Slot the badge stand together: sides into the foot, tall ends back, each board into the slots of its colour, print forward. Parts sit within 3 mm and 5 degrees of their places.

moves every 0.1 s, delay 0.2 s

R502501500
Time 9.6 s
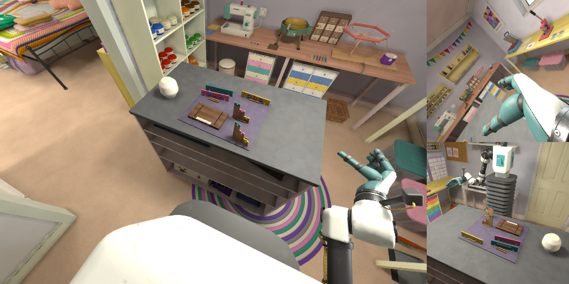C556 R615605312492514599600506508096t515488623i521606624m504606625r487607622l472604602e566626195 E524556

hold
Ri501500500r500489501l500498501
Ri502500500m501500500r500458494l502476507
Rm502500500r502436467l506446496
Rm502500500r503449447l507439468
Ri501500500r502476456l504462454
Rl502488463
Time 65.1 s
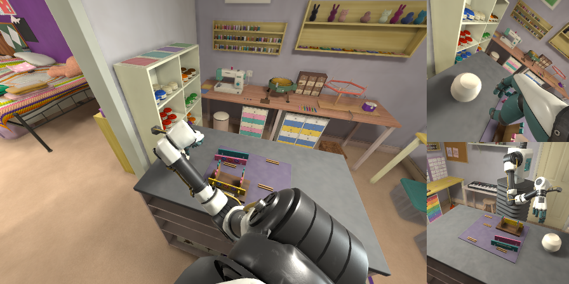C541 R476620376492599510520491598032t515523624i524570625m506570626r490540566l479539559e516627304 E451541

hold
hold
hold
hold
hold
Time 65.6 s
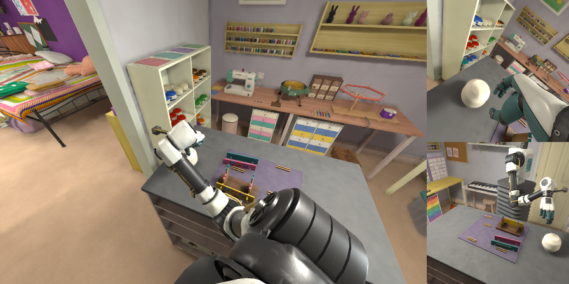C541 R476619376492599511520491598032t515523624i524570625m506570626r490540566l479539559e516628306 E451541

hold
hold
hold
hold
R500498503500495499500
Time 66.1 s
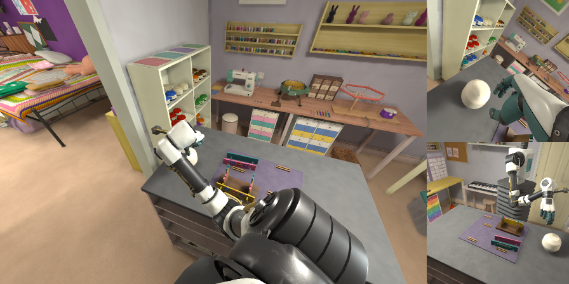C541 R476619376492599510520491598032t515523624i524570625m506570626r490540566l479539559e516627306 E451541

R499496504500490498500
R499495505500486497500
R498496506500484496500
R498497508500482496500
R497499509500482497500
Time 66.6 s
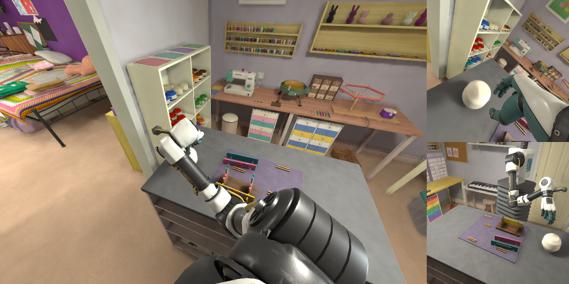C541 R475618377493599510508491599032t515523624i524570625m506570626r490540566l479539559e519626308 E451541

R498501509500482497500
R498502509500482496500
R498502510501482496500
R498503510501482497500
R499504509501482498500
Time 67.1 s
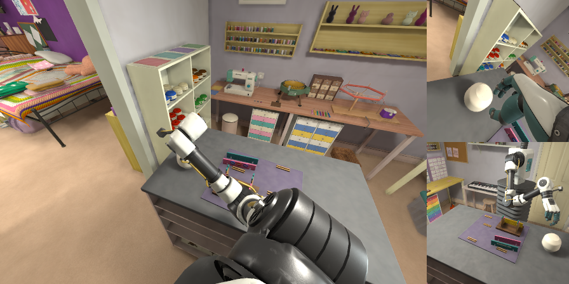C541 R474617381498600509474491596032t515523624i524570625m506570626r490540566l479539559e529623315 E451541

R501504509501481497500
R501504509502481497500
R501505509502482498500
R502506509502482498500
R502506509502482498500
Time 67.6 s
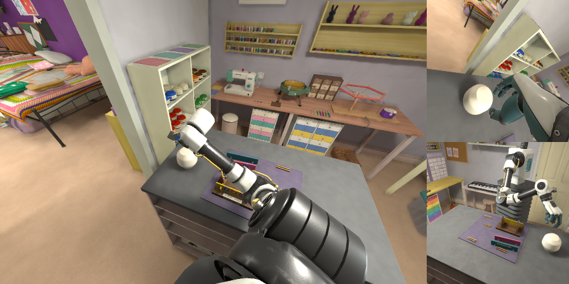C541 R474619385501599511443491581032t515523624i524570625m506570626r490540566l479539559e543616322 E451541

R503506509502482498500
R504506508502482498500
R505506508502482498500
R505506508502482498500
R506506508502481499500
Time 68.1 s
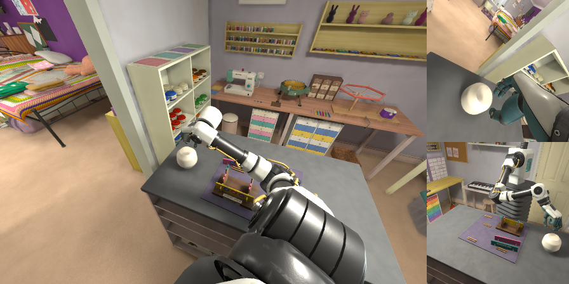C541 R476621389501599515419492558032t515523624i524570625m506570626r490540566l479539559e556606327 E451541

R507507508502482499500
R508507508503482499500
R508507507503482499500
R509507507503482499500
R510507507502481499500
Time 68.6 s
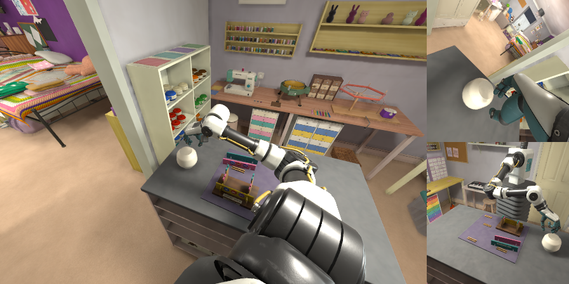C541 R479624392498598520404492527032t515523624i524570625m506570626r490540566l479539559e565595331 E451541

R511508506502481499500
R512507506503482500500
R513508506503482500500
R515508506502481500500
R516507505502481500500
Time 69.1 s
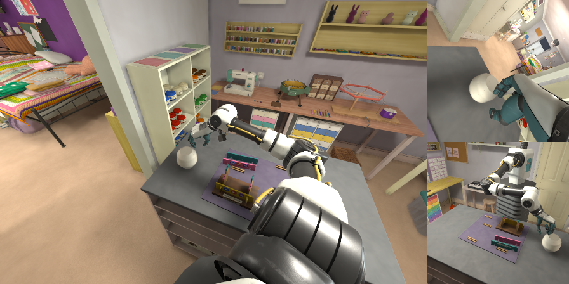C541 R485628393491597523401493493032t515523624i524570625m506570626r490540566l479539559e570585333 E451541

R516507504502482500500
R517508504502482500500
R519508504502481501500
R520508503502481501500
R522507502501481501500
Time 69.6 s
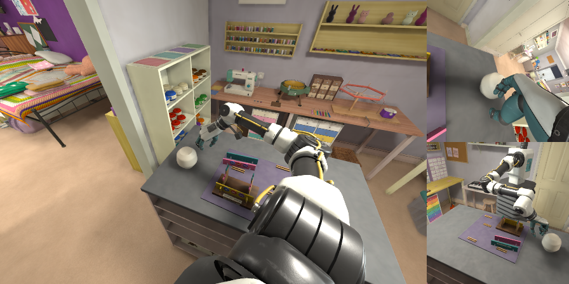C541 R494631394483596523409494460032t515523624i524570625m506570626r490540566l479539559e570582334 E451541

R523507501501481501500
R524508501501482501500
R526508500501482500500
R528508499501481500500
R529508498501481501500
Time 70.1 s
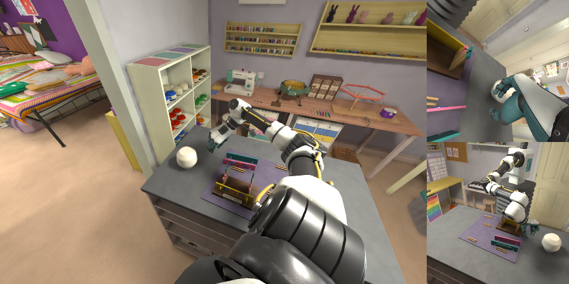C541 R505634393473595518428493431032t515523624i524570625m506570626r490540566l479539559e567583335 E451541

R531508497500481501500
R533508497500481501500
R534508496500482500500
R532508496500484500500
R529507496500486500500
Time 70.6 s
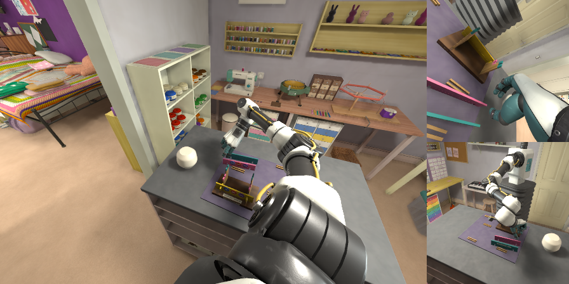C541 R521638390466594509456493410032t515523624i524570625m506570626r490540566l479539559e565583336 E451541

R525508497499491500500
R520508498499496499500
R511506500
hold
hold
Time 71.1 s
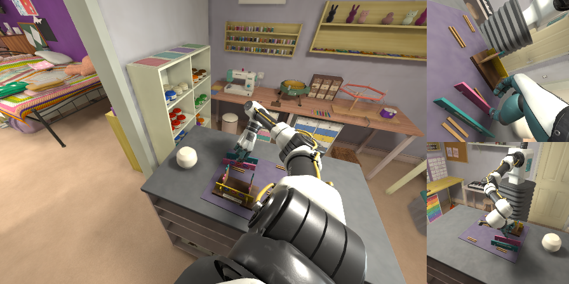C541 R535641385464593502475492403032t515523624i524570625m506570626r490540566l479539559e567582336 E451541

hold
R500502505
R500503505t500504501i500496501m500495500
R499511505
R497519504t500504500i500495500m500494500
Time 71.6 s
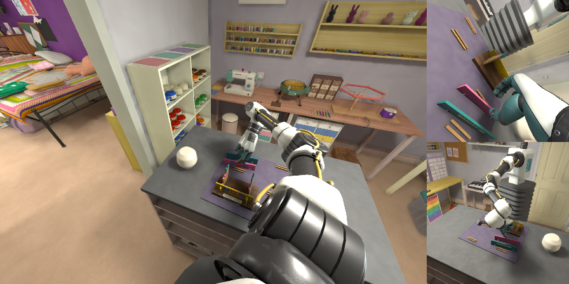C541 R536641385465594502475492403032t515523624i524570625m506570626r490540566l479539559e568582336 E451541

R496523505t500506500i500493500m500494500
R497522505i500493500m500494500
R498519505501500500500t500504500i500494500m500494500
R499515505t500505500i500493500m500494500
R499509505t500505500i500493500m500494500
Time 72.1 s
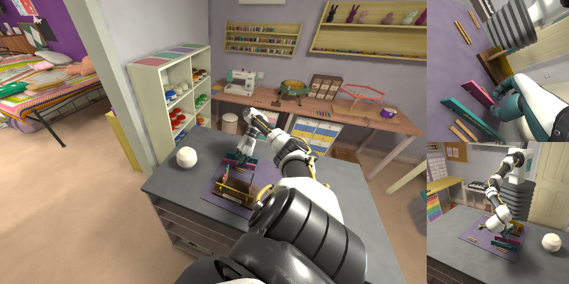C541 R535650385465594501475492403016t515530625i524562626m506561626r490540566l479539559e563588335 E451541

Rt500505500i500493500m500494500
R500502504t500505500i500494499m500495500
Rt500506498i499496498m500497498
Rt501515495i498493497m499495496r500500498l500500498
Rt503523490i497490495m499491494r500500497
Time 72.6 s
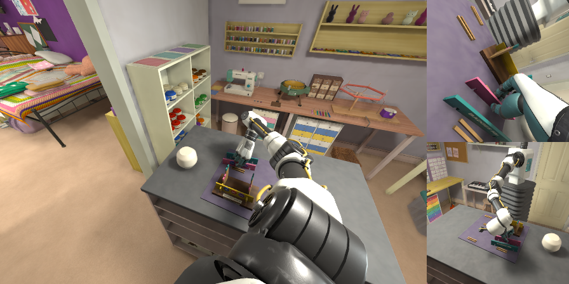C541 R535653385465594502475493403004t515534625i524553626m507553626r490540566l479539559e561590335 E451541

Rt503523490i497489495m499490494l501500497
R500500505t503523490i497488495m499489494r500500497
R500493504t503522491r500500497l501501497
R500485504
R501482504r500500497l500500498
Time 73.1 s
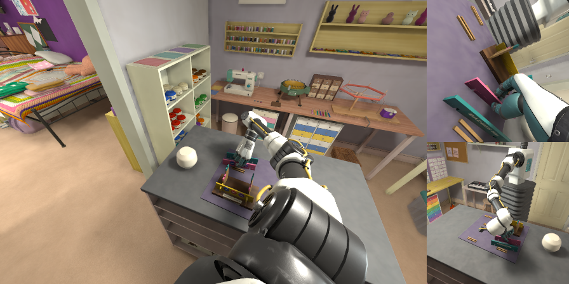C541 R534653385465594502475493403001t515537624i524553625m507553625r490540563l479539556e561590335 E451541

R501483504l500500498
R500489505r500501497l500500498
hold
hold
Rt503523491r500501498l500501499
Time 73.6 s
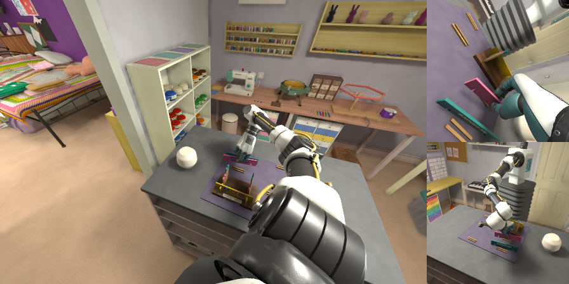C541 R535644385465594502475493403001t515537624i524553626m507553625r490540559l479540553e566585335 E451541

hold
hold
R501502505r500501499l500501499
R501503506
hold
hold
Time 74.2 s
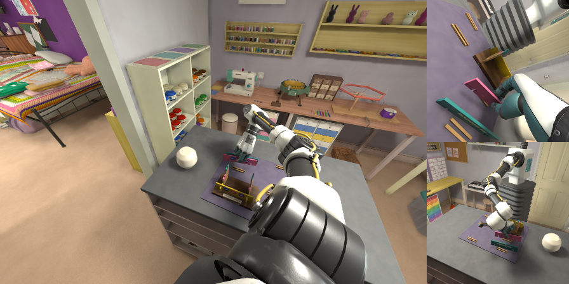C541 R535644385465594502475493403001t515537624i524553626m507553625r490542556l478541551e566585335 E451541

hold
B500500496
B499499483
B497499466
B495498451
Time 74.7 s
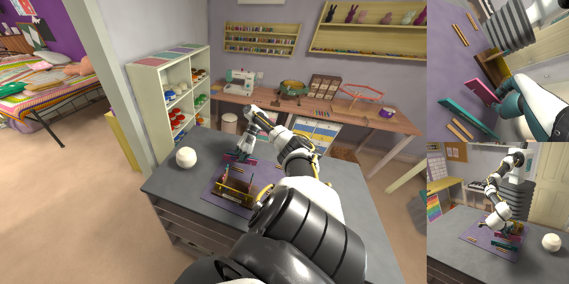C541 R535645385465594502475493403001t515537624i524553626m507553625r490542556l478542551e565585336 E451541

B494498440
B494498436
B494498437
R498501504 B495498446
B496498457
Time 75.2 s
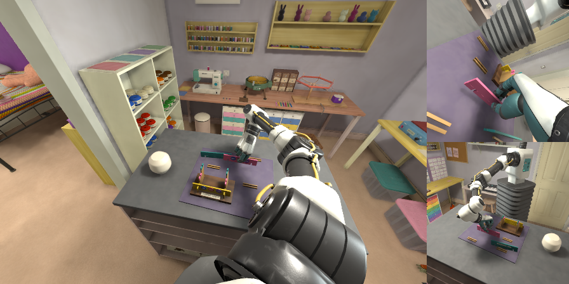C541 R535645385465594502475493403001t515537624i524553626m507553625r490542556l478542551e562585337 E451541

B498499474
hold
hold
R492491502497501497500t504523491r499501500 B500500500
R486479498495501494500
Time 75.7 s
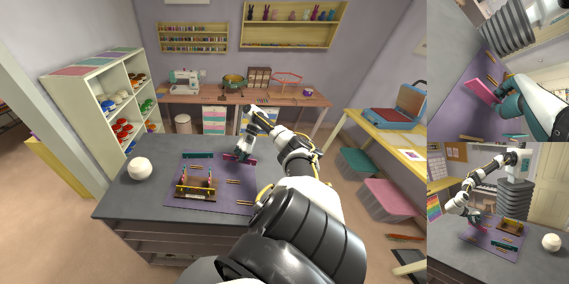C541 R534645385465594502475493403001t515537624i524553626m507553625r490542556l478542551e565585336 E451541

R477471491495501493500
R469470486495500494500
R463472482496498497500
R460474481498497499500
R458477479500496501500
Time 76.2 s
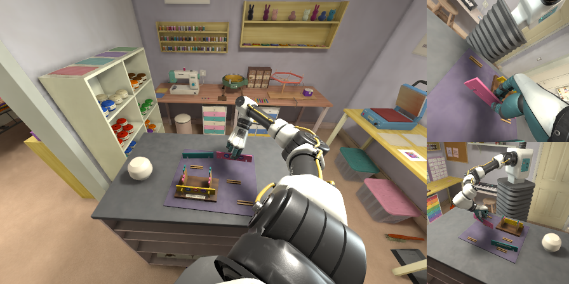C541 R524632379474597496474489404001t515537624i524553626m507553625r490543556l478542551e568581336 E451541

R458479477501496503500
R459484476502495506500
R458489474503494507500
R457496473503495506500
R458503474502496505500
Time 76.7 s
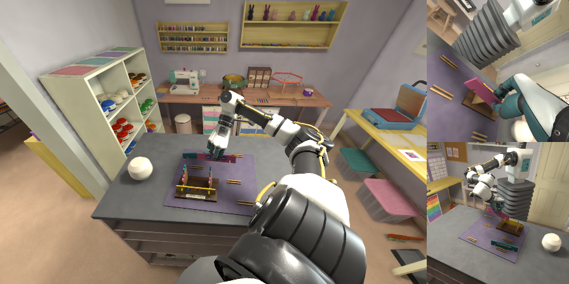C541 R502620365471595496482490402001t515537624i524553626m507553625r490543556l478542551e570577336 E451541

R465514478
R474523483
R485526491
R494522498
R498514501
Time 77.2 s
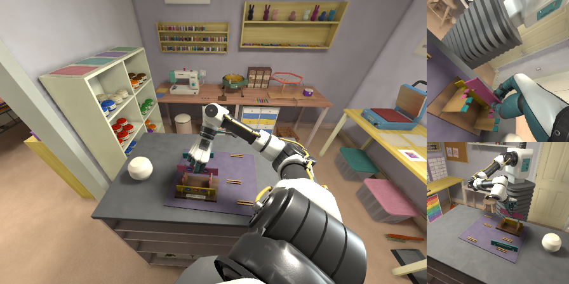C541 R485626352466594496488492401001t515537624i524553626m507553625r490543556l478542551e563591334 E451541

hold
hold
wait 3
R498500502
hold
hold
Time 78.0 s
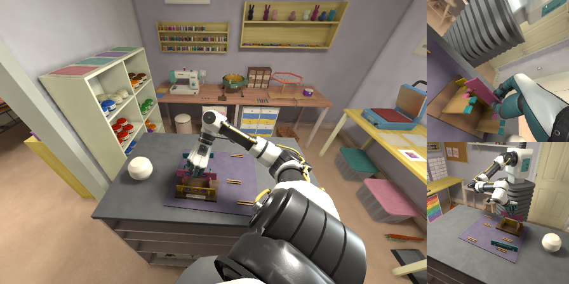C541 R484631351466594496487492401001t515537624i524553626m507553625r490543556l478542551e561596332 E451541

hold
R499505502
R499509502501499500500
R499510502
R499509502
R500507503
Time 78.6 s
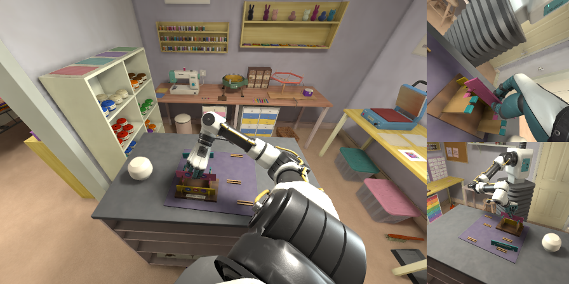C541 R483633351466594497488493401001t515537624i524553626m507553625r490543556l478542551e560598331 E451541

R500505504
hold
Rt505523490i496487495m498489495
hold
hold
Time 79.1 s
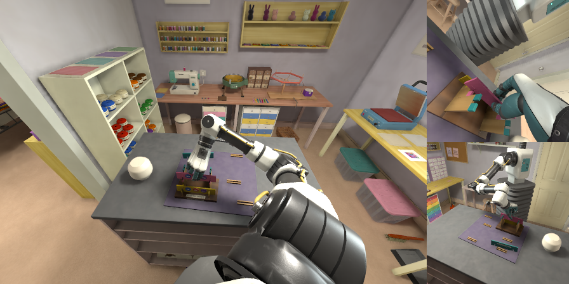C541 R483635352466594497488493401001t515537624i524553626m507553625r490543556l478542551e559600330 E451541

R500504503500499500500
R500506504
R499506503
R499506503499500500500
R499506505496500500500
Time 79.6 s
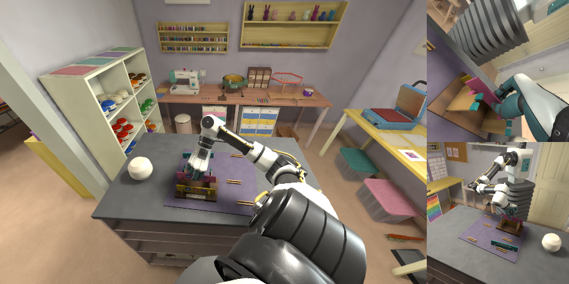C541 R484636352466594497489493401001t515537624i523553626m505553625r490543556l478542551e559600330 E451541

R499504506494500501500
R500503503499500500500
R500504501504500499500
R500504500505501499500
R500502501
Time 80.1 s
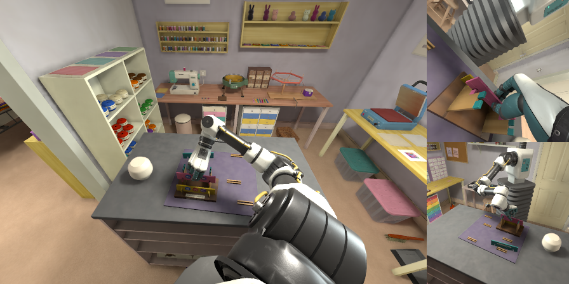C541 R483637352465594494490489401001t515537624i523553626m505553625r490543556l478542551e557602330 E451541

R500501502500500500500
Rt504523491
hold
hold
R500499502500502500500
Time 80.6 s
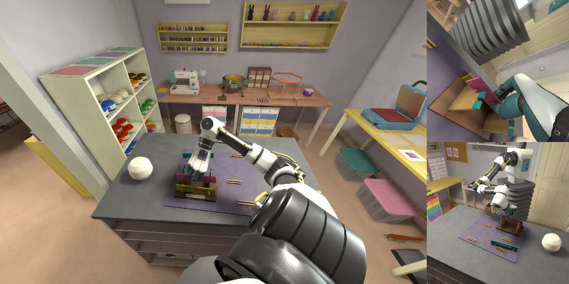C541 R483638352466594496489492401001t515537624i523553626m505553625r490543556l478542551e558602330 E451541

R500498502
R500496502
R500496503500499501500
hold
R499499502500499500500
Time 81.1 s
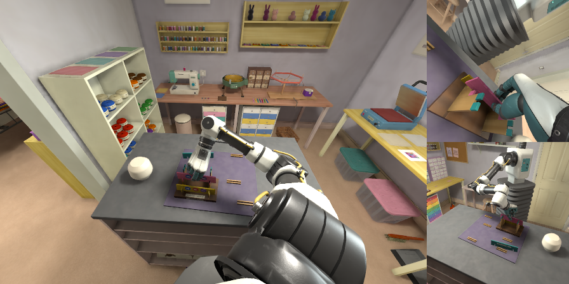C541 R484636352466594497488492401001t515536624i523552626m505553625r490543556l478542551e559600330 E451541

R499500502
hold
hold
R500502504499499503500
R501503505499497505500
